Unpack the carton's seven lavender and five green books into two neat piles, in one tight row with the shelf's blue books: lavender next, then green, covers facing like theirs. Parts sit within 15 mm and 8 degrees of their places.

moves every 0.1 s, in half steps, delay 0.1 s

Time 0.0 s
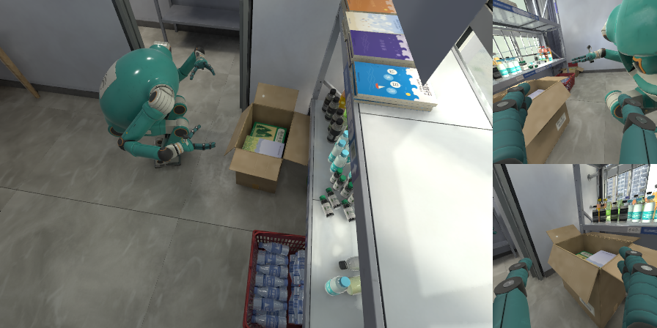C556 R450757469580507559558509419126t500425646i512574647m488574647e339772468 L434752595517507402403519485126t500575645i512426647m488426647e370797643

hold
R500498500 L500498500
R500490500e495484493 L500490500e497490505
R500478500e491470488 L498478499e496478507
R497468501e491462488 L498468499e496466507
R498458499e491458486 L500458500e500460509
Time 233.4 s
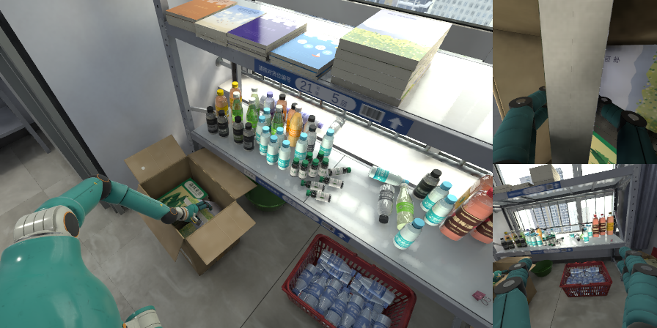C549 R509681219557507582581509442126t500425646i512574647m488574647e404695167 L443785423553569549449572453034t500529646i512479647m488479647e362689390

Lt500498499i500505500m500505500
Lt500499500i500505500m500505500
Li500505500m500505500
L500496502i500505500m500505500
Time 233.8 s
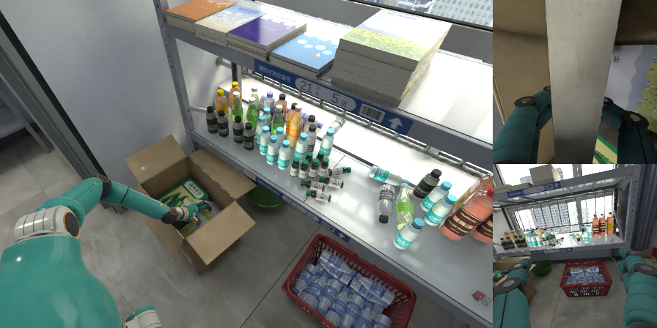C549 R509681219557507582581509442126t500425646i512574647m488574647e404695167 L443785423553569549449572453030t500531646i512484647m488484647e362689390

Lt500498499i500505500m500505500
Li500505500m500505500
Lt500498499i500505500m500505500
Lt500499500i500505500m500506500
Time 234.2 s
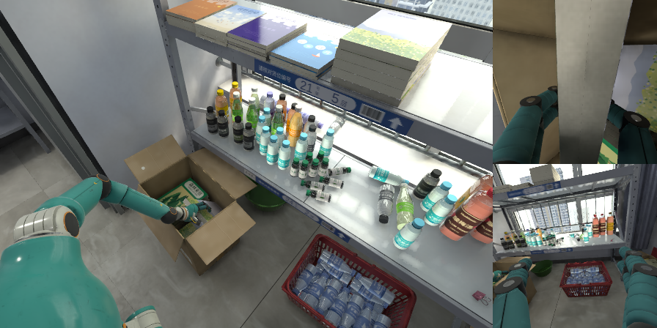C549 R509681219557507582581509442126t500425646i512574647m488574647e404695167 L443785423553569549449572453026t500534646i512490647m488490647e362688390

Lt500495499i500502499m500502499
L502496500t500485497i500508496m500508496
Lt500474492i500514492m500514492
Lt500469489i500518490m500517490
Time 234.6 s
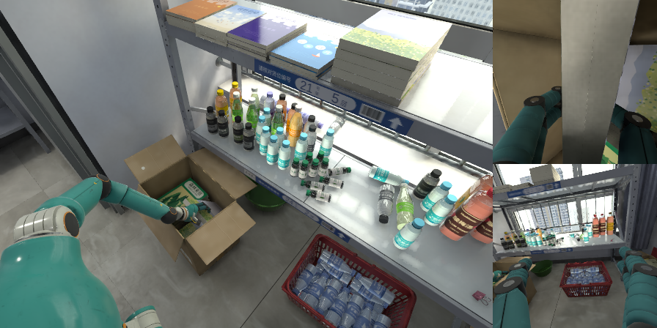C549 R509681219557507582581509442126t500425646i512574647m488574647e404695167 L443785423553569549449572453021t500533646i512495646m488495646e362688390

Lt500470489m500517490
L500496500t500470489i500518490m500518490
hold
L500494500
L496482496
L490462491
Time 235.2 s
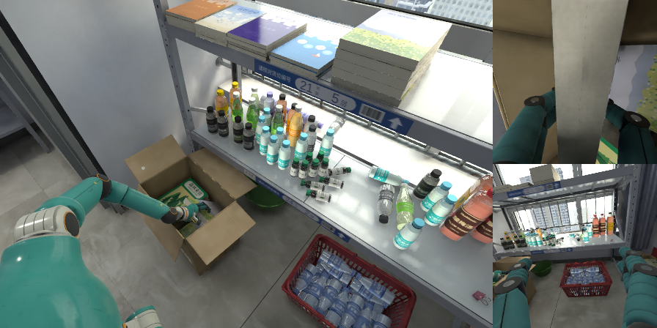C549 R509681219557507582581509442126t500425646i512574647m488574647e404695167 L443784423553569549449572453018t500531645i512496645m488496645e362688390

L485442487
L485426489504500498500e475444523
L492414490i500520489m500520489e479434525
L494404494504500496500e481426525
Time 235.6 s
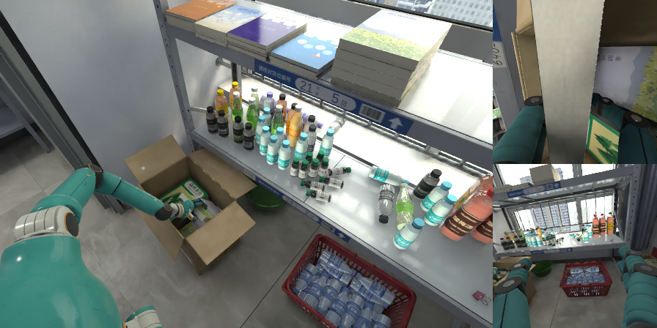C549 R509681219557507582581509442126t500425646i512574647m488574647e404695167 L440771421553568550450573454018t500531645i512495646m488495646e357679394

L496396496504500496500e485420523
L498392496504500496500e487414521
L498390498504500496500e491408516
L498390498506500494500e497402512
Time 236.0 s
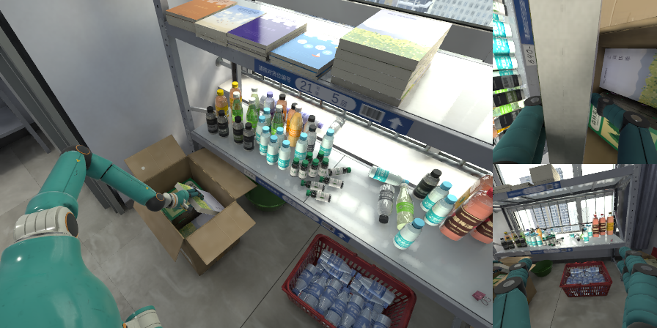C549 R509682219557507582581509442126t500425646i512574647m488574647e404695167 L439749420555567551451575455019t500531645i512495646m488495646e354661399

L502392496506502494500
L506398492506504496500
L517410483504510496500
L533426472504518496500
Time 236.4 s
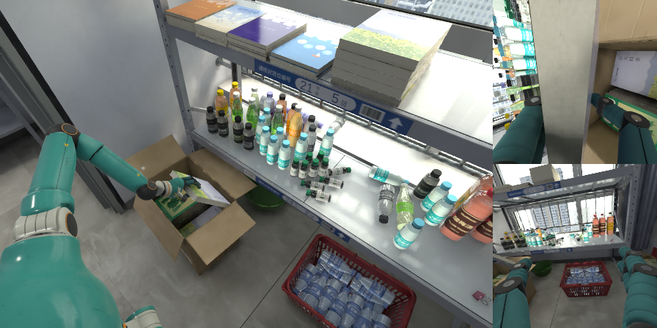C549 R509681219557507582581509442126t500425646i512574647m488574647e404695167 L440727419558563552452577458019t500530645i512495646m488495646e354640401

L548444460504526496500
L562456451504532496500
L565464449502534496500
L565464447502536496500i500521488m500521487
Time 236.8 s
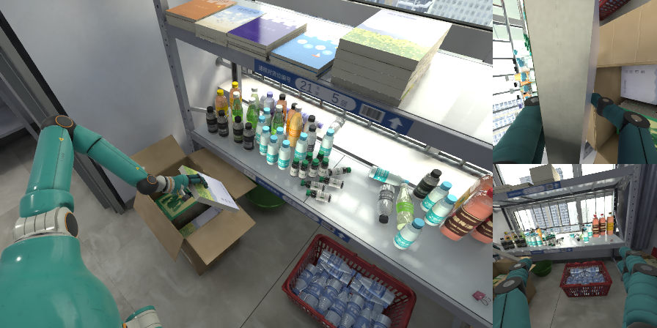C549 R509681219557507582581509442126t500425646i512574647m488574647e404695167 L452716409569561539447579470019t500531645i512495646m488495646e356632400

L565462447502536496500
L567464447502536496500
L567464447502536496500
L567464447502536496500
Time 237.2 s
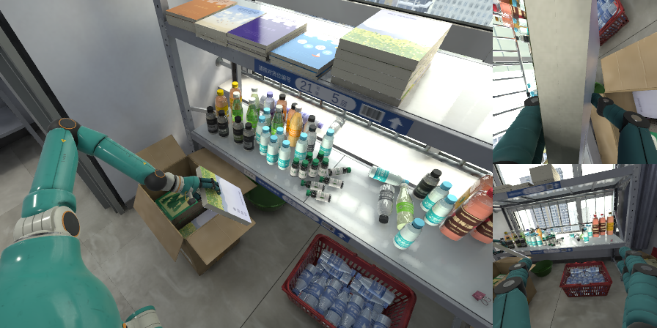C549 R509681219557507582581509442126t500425646i512574647m488574647e404695167 L467708397578559519443581486019t500531645i512495646m488495646e358636401

L565464449502536496500e536516508
Re500502500 L567462447500536496500e545510512
L567460447500536496500e551506509
L567460447500536496500e557498509
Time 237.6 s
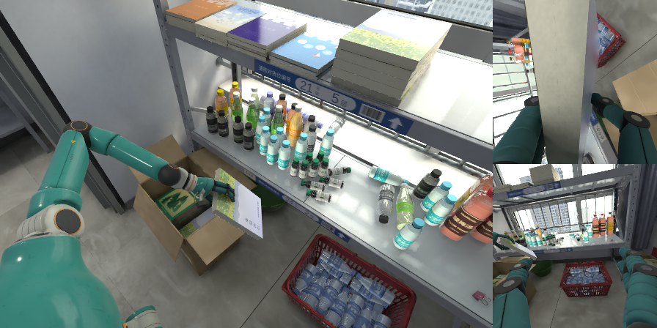C549 R509681219557507582581509442126t500425646i512574647m488574647e404696167 L482701385582557497443582501019t500531645i512495646m488495646e365640404

L565462449500536496500
L565462449500536496500
L550466459500528494500
L523480481500514496500
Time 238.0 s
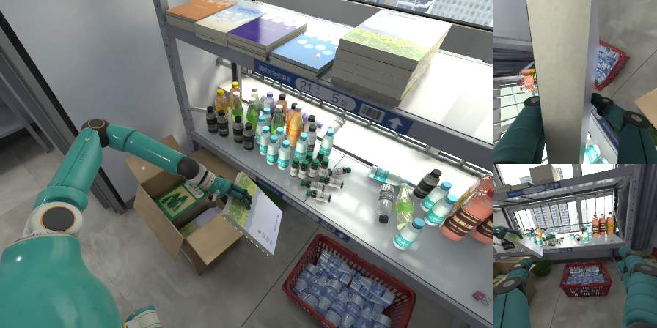C549 R509681219557507582581509442126t500425646i512574647m488574647e404695167 L497694373580556476447583516019t500531645i512495646m488495646e379640406

hold
L498494502
hold
L498494500500500496500 B500498495
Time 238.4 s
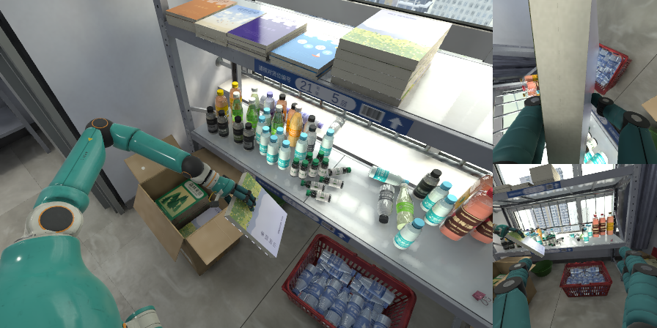C549 R509681219557507582581509442126t500425646i512574647m488574647e404695167 L498693372579555473448583517019t500531645i512495646m488495646e382639406

B499491483
L500494498 B497483466
B496476451
Lt500472490i500522487 B495472442
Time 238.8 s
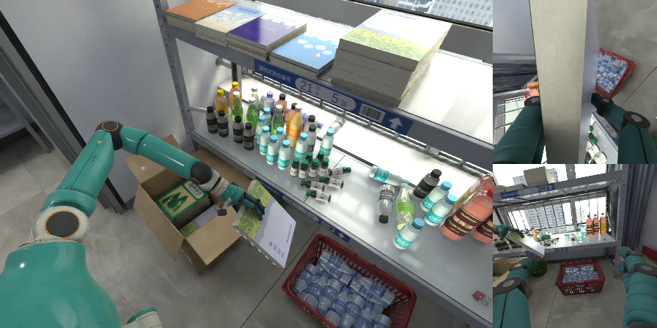C549 R508681206563507577577509437126t500425646i512574647m488574647e400695163 L508693359577555468450584521019t500531645i512495646m488495646e391639402

B494471439
B495474443
B496479454
B497485469
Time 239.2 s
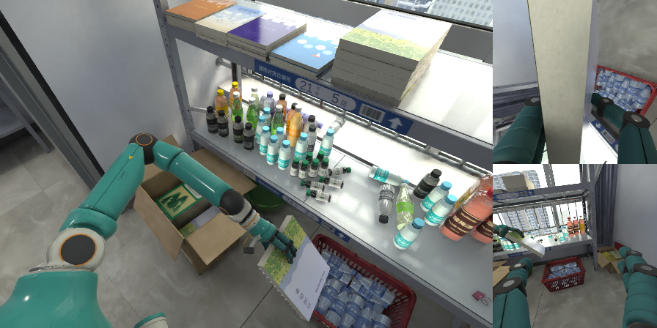C549 R500682173576507565565509424126t500425646i512574647m488574647e387695150 L528693324570555454454584530019t500531645i512495646m488495646e421639388

B499493486
hold
hold
hold
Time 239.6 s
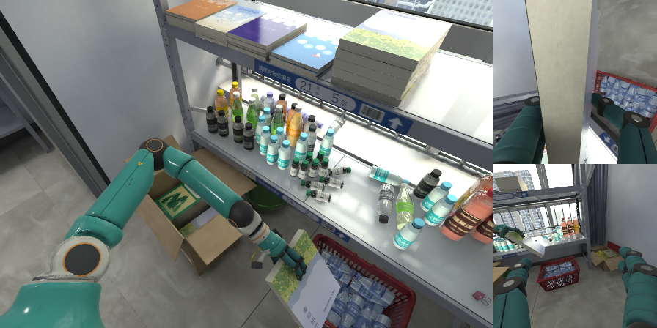C549 R498681167578507562562509422126t500425646i512574647m488574647e382695147 L531693316569555452455584531019t500531645i512495646m488495646e430639382

hold
hold
hold
L499454510496488492500
